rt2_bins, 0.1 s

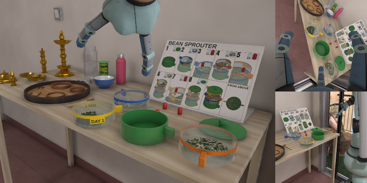R 257 -220 306, 68 49 -54, 60 -80 4, 142, tips 0 -82 147, 71 41 147, -71 41 147. Base. Camera -176 -416 341, 90 33 -30, 35 -94 2

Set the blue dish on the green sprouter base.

0 135 130 125 133 133 125 6 128 134 128 123 126 128 133 126 128 128 128 128
